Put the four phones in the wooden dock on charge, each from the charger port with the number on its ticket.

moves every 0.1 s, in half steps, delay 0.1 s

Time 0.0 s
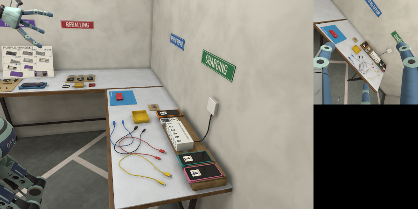C527 R374538488577547542555483418142t500418647i571541647m429541647e258521408

hold
B503500500
B513500502
B525501503
B537501505
B548502506
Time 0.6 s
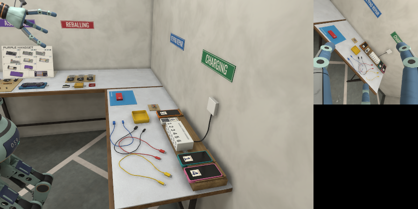C527 R382538491577547543556483419142t500418647i571541647m429541647e267521409

B556502507
B560502508
B564502508
B565502508
B562502508
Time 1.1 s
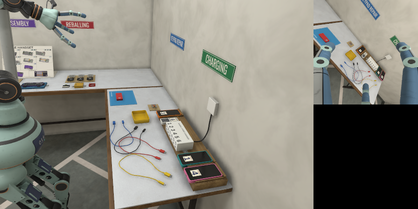C527 R414538500576547545558483420142t500418647i571541647m429541647e301521415

B557502508
B548502506
B540502505
B528501504
B516500502
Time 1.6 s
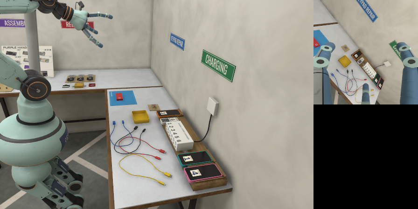C527 R438539508575548547560483422142t500418647i571541647m429541647e326521420

hold
hold
hold
hold
hold
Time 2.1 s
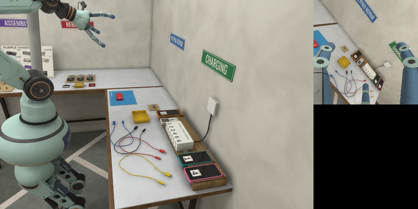C527 R438538508575547547560483422142t500418647i571541647m429541647e327521420

hold
hold
hold
hold
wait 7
R508514495499504504500t500503500i497498500m503498500
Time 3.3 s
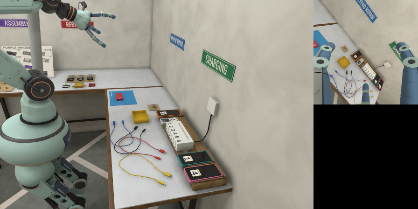C527 R438538508575547547560483422142t500418647i571541647m429541647e327521420

R517528489497508507500t500512500i490494500m510494500
R523542485499516513500i490494500m510494500
R528550483506522517500t500510499i491495499m509495499
R529550481512524519500t500506500i491495500m509495500
R529552481514524520500t500505500i490495500m510495500
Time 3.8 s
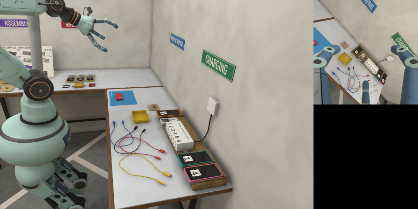C527 R444548504575555538551491414119t500432647i558533647m442533647e326517430

R527548480514524518500t500505500i490494500m510494500
R527546480516524519500t500507500i490494500m510494500
R526544482517524517500t500508500i490494500m510494500
R525542484518524515500t500508500i490494499m510494499
R523540485518526515500t500508500i490494495m510494495
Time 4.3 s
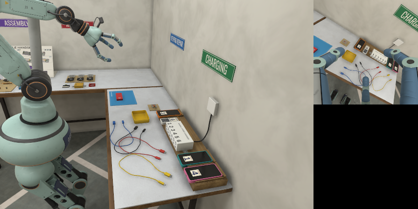C527 R451561499572562530530512405089t500442647i543525647m457525647e328512443

R521540484518526515500t500509500i490494491m510494491
R521538484520524516500t500509500i489494488m511494488
R521538484520524514500t500511495i490494491m510494491
R520536486520524514500t500512491i491495495m509495495
R520534486518524513500t500512488i491495498m509495498
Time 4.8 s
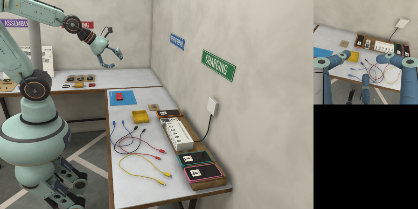C527 R457572495569568525504532405053t500458644i526515634m474515634e334508451

R521536484519526512500t500512491i488493499m512493499
R520536486519526512500t500509495
R520534486521526512500t500507498i495497500m505497500
R520532486519526512500t500505499i497499500m503499500
R518534486519526512500t500504500
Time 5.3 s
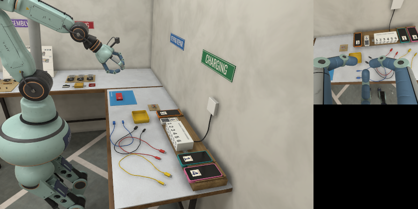C527 R462582491567571522477548416023t500474633i514508633m486508633e343504457

R518534486520526510500t500506500
R518534487520526510500t500507500
R518534487520526510500t500506500
R521536484518526509500t500501499i500499499m500499499
R523540483517528511500t500502499i497498498m503498498
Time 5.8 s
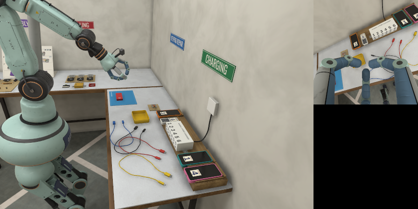C527 R467591487565574519452559435016t500483633i513508633m487508633e353502461

R529548481515530510500t500501500i500499500m500499500
R532558478514530509500t500502500i498499499m502499499
R538570474507526509500t500502501i501501501m499501501
R546580470499520508500
R549584467495516507500t500501500
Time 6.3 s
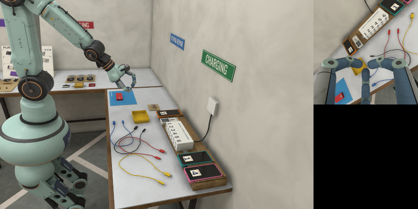C527 R476607481561578511432559456012t500485633i512507632m488507632e375501466

R547584466493514506500
R547586466494516504500i501500500m499500500
R547584466497520503500
R542578469503526503500
R538568474508530501500
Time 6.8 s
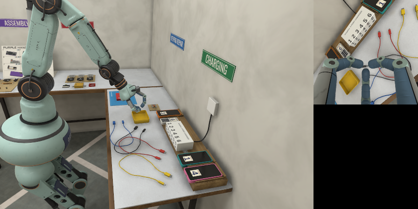C527 R489631472558582499423554467014t500485632i513507633m487507633e405509469

R532558478509532499500
R529554481509534499500
R526550482509534499500
R528548483510534497500
R528550483510534497500
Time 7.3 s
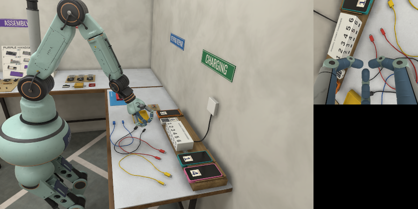C527 R497646466556582488417556497014t500485632i513507633m487507633e422519470

R528554483510534497500
R531556482508532497500
R531560480508534497500
R531560480508532497500
R529560481506528496500
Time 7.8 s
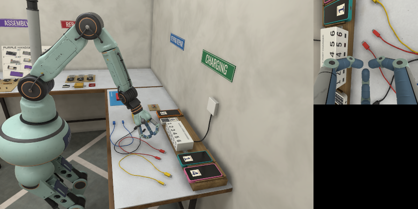C527 R505662460552582477423557528014t500485632i513507633m487507633e437533471

R522552487503520497500
R516540491501512498500
R508522497
hold
hold
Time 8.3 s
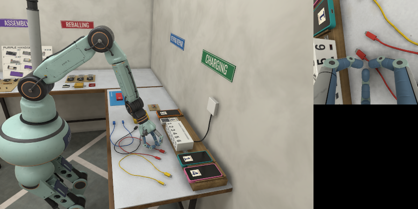C527 R510673457550582472428557539014t500485632i513507633m487507633e443541472

hold
hold
R510506491
R521514484
R520518486
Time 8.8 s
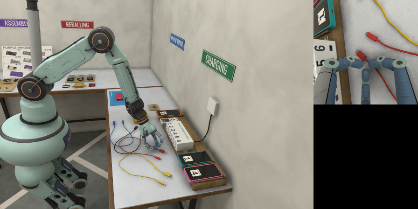C527 R512674456550582472428557539014t500485632i513507633m487507633e445543471

R514516492
R506512496
R503510499
hold
hold
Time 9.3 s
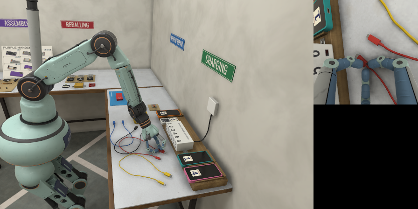C527 R513677454550582472428557539013t500485632i513507632m487507632e447545470

Rt500505500i496499500m504499500
hold
Rt500505500i496498500m504498500
Rt500505500i496498500m504498500
Rt500504500i496498500m504498500
Rt500500499i500501500m500501500
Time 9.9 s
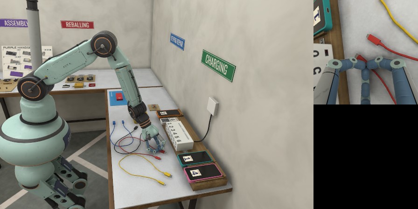C527 R513677454550582472428557539004t500492633i509504633m491505633e447545470

Rt500501498i497499497m503499497
Rt500503498i495498496m505498496
hold
R500498500
R500492500
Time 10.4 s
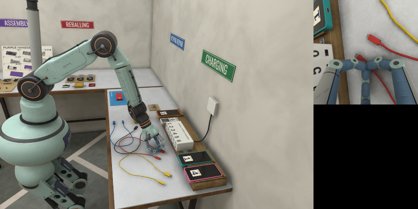C527 R513677454550582472428557539002t500493631i509504632m491505632e447545470

R500486500
R500480500
R500474500
R500468500
R500462500
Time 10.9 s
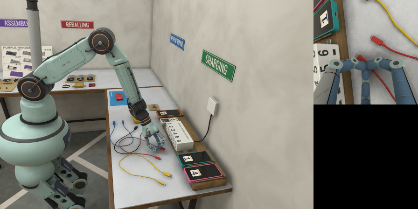C527 R514671454550582472428557539002t500493631i509504632m491505632e443541470

R498460499
R500474500
R500492500
hold
hold
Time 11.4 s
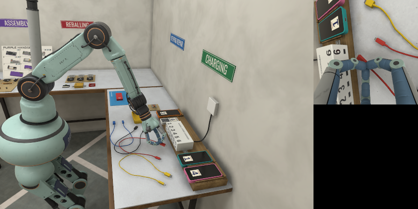C527 R514665454550582472428557539002t500493631i509504632m491505632e440537470

R498488499500492504500
R498476499498486510500
R496474500499482513500
R495480502501478513500
R492482503507476511500
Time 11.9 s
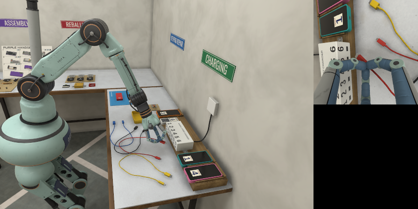C527 R513660455546586479419551529002t500493631i509504632m491505632e437532468

R487484506514478508500
R480486507524482505500
R476490512532486501500
R481500512529484498500
R489508511520480493500
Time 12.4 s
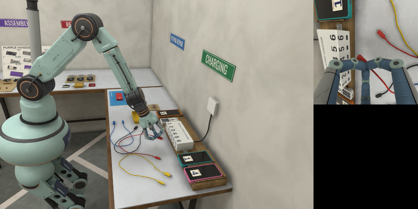C527 R508657458546589506413543524002t500493631i509504632m491505632e433528461

R499512508508476490500
R502514505501476487500
R505514504495476485500
R505514504491478484500
R507514505487478482500
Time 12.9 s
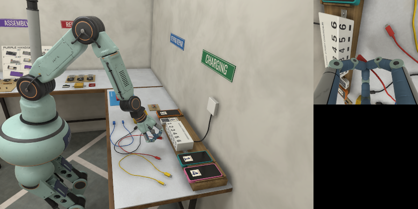C527 R509661460554583516416554506002t500493631i509504632m491505632e436531458

R509514504486478482500
R513516505486480482500
R518518505485484484500
R523518507489490489500
R527514508496496494500
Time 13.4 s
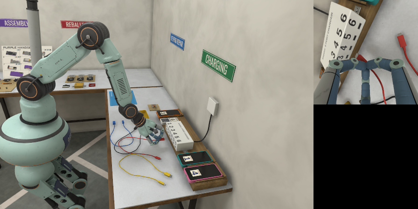C527 R514665462563576516425565486002t500493631i509504632m491505632e440537458

R518508505
R506502500
hold
hold
R512500502
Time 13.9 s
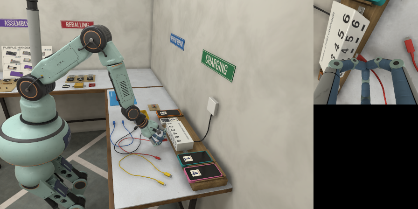C527 R516666462564576516426566485002t500493631i509504632m491505632e442538459

R524498505502498501500
R521498506
R512500502500500500500
R509500504
R507498503
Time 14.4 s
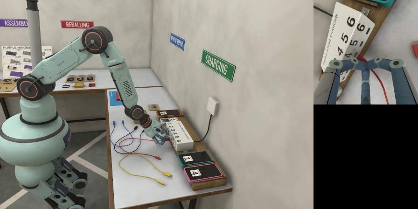C527 R520666463563576516426565485002t500493631i509504632m491505632e443540459

R506498502
hold
hold
hold
R506500500
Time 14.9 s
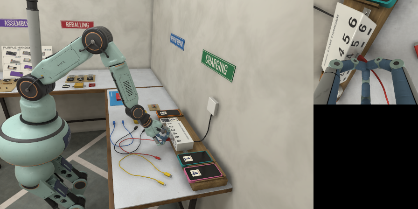C527 R521666463563576516426565485001t500494631i509505632m492505632e443540459

R510500502
R514500503
R516500504
R518500505
R519500505
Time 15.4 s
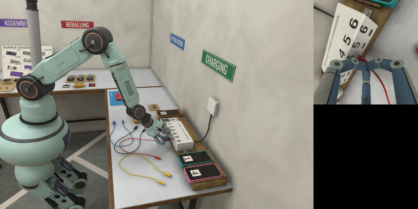C527 R522666463563576516426565485002t500495631i509506632m492507632e443540459

R521500506
R521500506
R516500504
hold
hold
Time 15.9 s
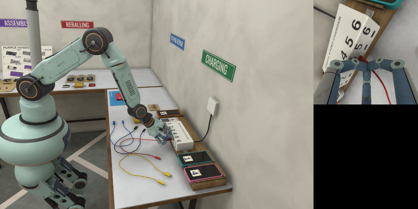C527 R523665464563576516425565485003t500495630i509507632m491508631e444541460

R507500503i496495498m504495498
R502502501t500495501i499497499m500497499
R500502500t500491502i503499500m497499500
R500500500t500491502i504501501m495501501
R494498498t500494502i505501502
R488496498m496501502
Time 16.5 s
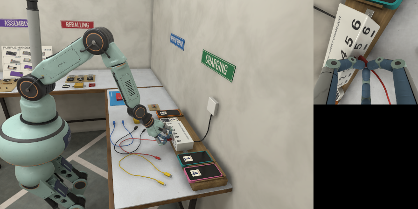C527 R523665464563576516426565485011t500487632i511507632m489507632e443540459

R482486495i502501500
R479476494m499500500
R476470491503502503500i499500500m501500500
R476466489507506505500
R479474488509512510500
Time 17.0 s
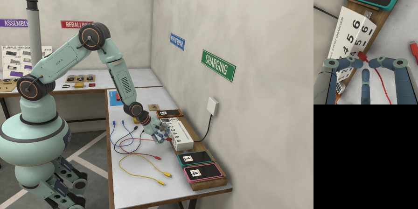C527 R517660462563576517425565487015t500485633i513508633m487508633e438533458

R482486487511514515500
R484494485512516519500
R487498484510516519500
R489500485506516517500
R488502487504518517500
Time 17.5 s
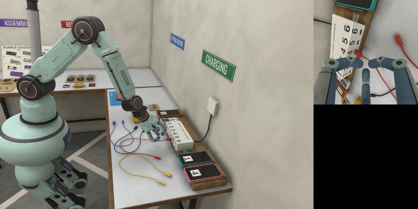C527 R512657458554583516416554504014t500485633i513507633m487508633e435530457

R490502488501518513500
R490504488499520513500
R486508486495520513500
R485510484489520511500
R482514480481516506500
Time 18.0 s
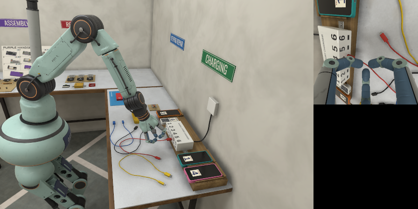C527 R509658454545589507412543519014t500485633i513507633m487508633e434529459

R476518478474512505500
R474522477475512503500
R481524478477514498500
R486526480483516494500
R492522486493518491500
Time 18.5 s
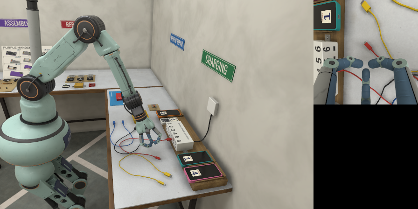C527 R503664447542589482413545521014t500485633i513507633m487508633e436531463

R493522489499518491500
R495522490504516489500
R501524492506514489500
R504526495507512492500
R504522495507508494500
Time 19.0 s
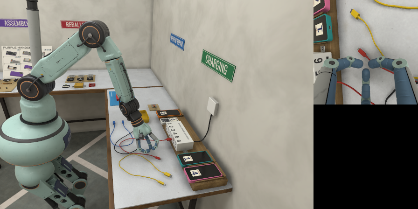C527 R503670444547585477422552534014t500485633i513507633m487508633e440536462

hold
hold
hold
R502502501
R513510494498502499500
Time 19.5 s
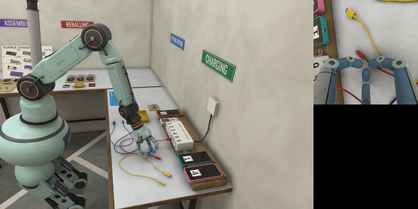C527 R503672444548585477424553537014t500485633i513507633m487508633e441538462

R523518490498504499500
R521520491
R515518495
R508514497
R503510499
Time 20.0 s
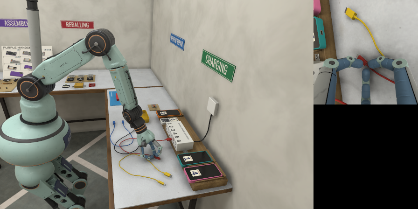C527 R508677442547585476424553538014t500485633i513507633m487508633e445543461

hold
Ri501501500
Rt500505500i495498500m504498500
hold
Rt500505500m505498500
Rt500505500i495498500m505498500
